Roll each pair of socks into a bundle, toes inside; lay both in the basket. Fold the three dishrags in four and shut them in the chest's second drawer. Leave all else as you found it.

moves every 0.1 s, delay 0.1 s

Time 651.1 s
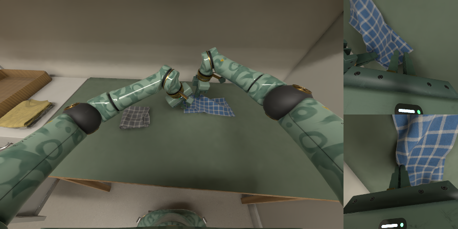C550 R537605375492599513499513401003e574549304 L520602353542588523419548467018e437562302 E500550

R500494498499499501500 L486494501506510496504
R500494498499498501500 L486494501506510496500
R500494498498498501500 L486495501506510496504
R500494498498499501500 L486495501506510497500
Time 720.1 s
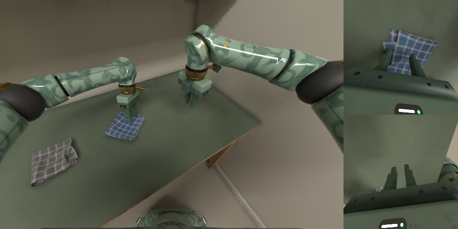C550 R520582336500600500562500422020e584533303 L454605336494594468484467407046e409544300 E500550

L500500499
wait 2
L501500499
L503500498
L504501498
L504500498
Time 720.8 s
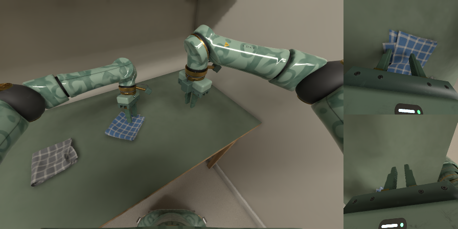C550 R520582336500600500562500422020e584533303 L454605336494594468484467407046e409545300 E500550

L504500498
L505499498500501500500
L505500497
L504500497
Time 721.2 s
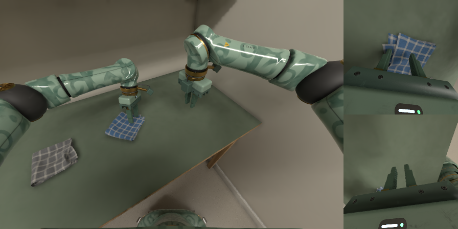C550 R520582336500600500562500422020e584533303 L456606335494595468483467407046e410545300 E500550

L504500498
L504500498
L505500498
L505500498
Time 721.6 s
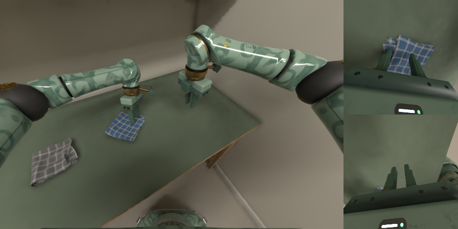C550 R520582336500600500562500422020e584533303 L458606335494595468483467407046e411545300 E500550

L505500498
L504500498
L504500497
L504500497
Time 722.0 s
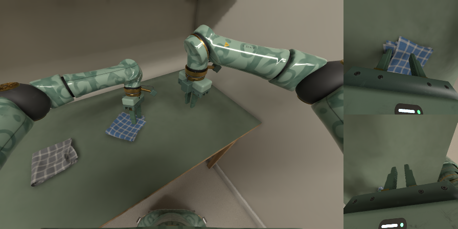C550 R520582336500600500562500422020e584533303 L460606334494595468483467407046e411545301 E500550

L504500498
hold
hold
hold
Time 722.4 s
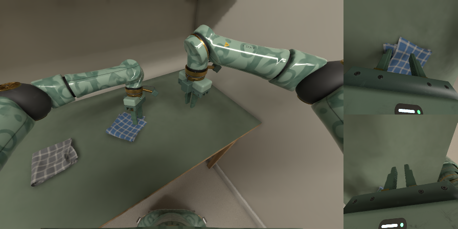C550 R520582336500600500562500422020e584533303 L461606334494595468483467407045e412545301 E500550

L500495499
L500491499
L500489500
L499488500
L496484501503500499500
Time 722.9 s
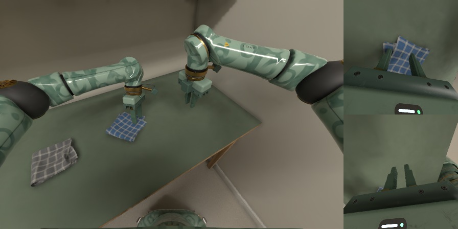C550 R520582336500600500562500422020e584533303 L461603333494595468483467407046e412543301 E500550

L493481501507500499500
L491479502509500498500
L491479502509500498500
L491479502508500498500
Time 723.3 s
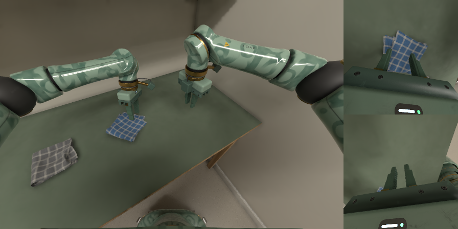C550 R520582336500600500562500422020e584533303 L459596334496597476482475405046e406539299 E500550

L492480502508500499500
L495487501
hold
L500499500500500500500
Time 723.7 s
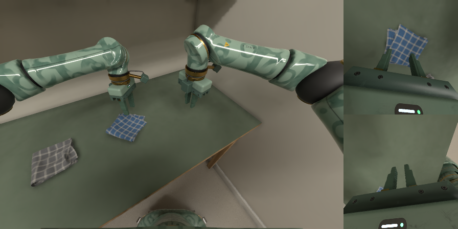C550 R520582336500600500562500422020e584533303 L456589335498599486482486403046e401536296 E500550

hold
L500501498
L504507492497500501500
L508513486493500501500
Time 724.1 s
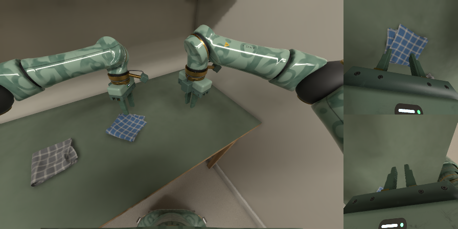C550 R520582336500600500562500422020e584533303 L456589335498599486482486403046e400536296 E500550

L511516483491500501500
L511516482492500502500
L510516482492500502500
L509515483492500501500
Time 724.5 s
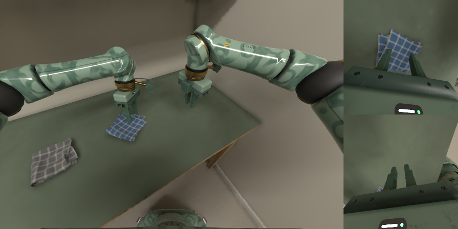C550 R520582336500600500562500422020e584533303 L459595329496597476482475405046e404538298 E500550

L506512489
L503509496498500500500
L501507499
L500507499
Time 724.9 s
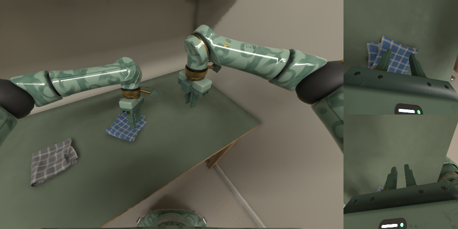C550 R520582336500600500562500422020e584533303 L462600324494595468483468407046e406541299 E500550

L500507499
L499506500
L500503500
L500501500
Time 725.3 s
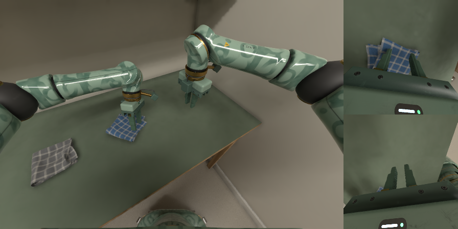C550 R520582336500600500562500422020e584533303 L462603324494595468483468407046e406543299 E500550

hold
hold
L500499499
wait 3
L500500499
hold
L500501499
hold
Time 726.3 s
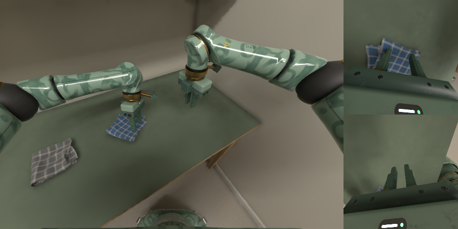C550 R520582336500600500562500422020e584533303 L462604324494595468483468407046e406543299 E500550

hold
hold
L500500500500499500500
L500500502500498500500
L499500503500497500500
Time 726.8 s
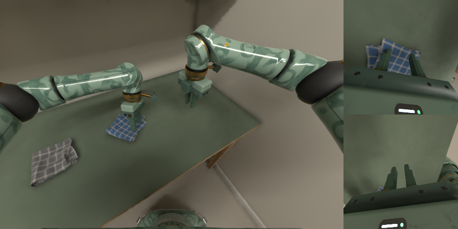C550 R520582336500600500562500422020e584533303 L462604324495595468484468407046e406544299 E500550

L499500503500496500500
L499500502500496501500
L499500502500497501500
L500500503500497500500
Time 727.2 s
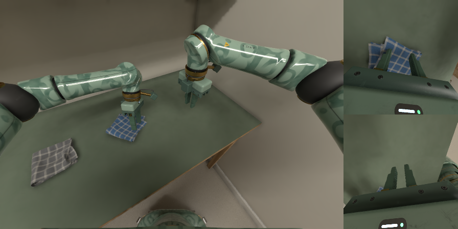C550 R520582336500600500562500422020e584533303 L461605326496595468489467406046e406543299 E500550

L500500503500496500500
L499500503500496500500
L499500503500497500500
L499501503500497500500
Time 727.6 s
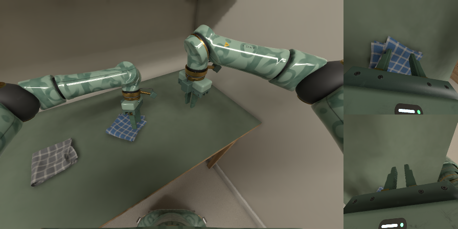C550 R520582336500600500562500422020e584533303 L461605327498594467493467406046e407543299 E500550

L499501503500497500500
L499500503500496500500
L499500503500496500500
hold
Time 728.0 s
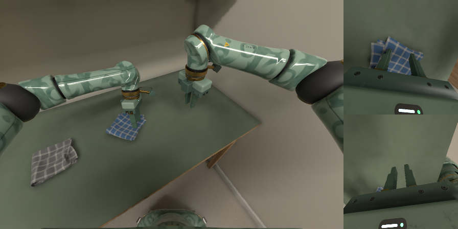C550 R520582336500600500562500422020e584533303 L461605329499594467498467406045e407544299 E500550

L500501500
hold
hold
L500496500
L500492500
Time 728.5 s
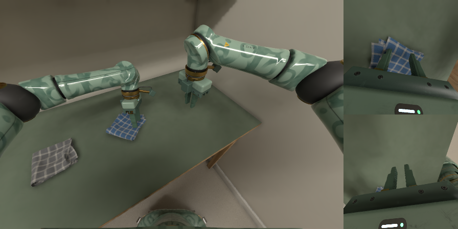C550 R520582336500600500562500422020e584533303 L461605329500594467499467406045e407544299 E500550

L500489500
L499488500501500500500
L497487502503502500500
L494485505505504500500
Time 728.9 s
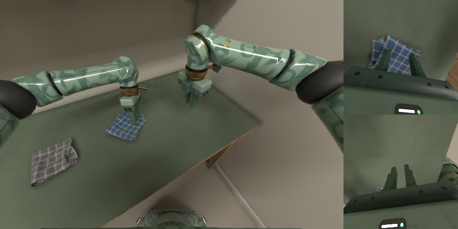C550 R520582336500600500562500422020e584533303 L460601329500595468499468405046e406541299 E500550

L492484507507506499500
L492485507507506499500
L492485506507506500500
L492484507506506500500
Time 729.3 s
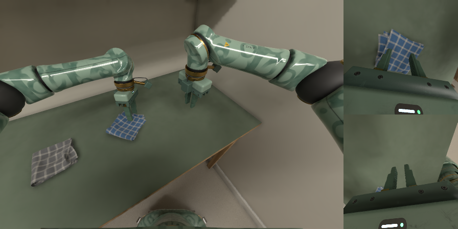C550 R520582336500600500562500422020e584533303 L457595332498597477491477403046e403538298 E500550

L493484507507506500500
L493486506506506499500
L495491504504503500500
L498496501502501500500
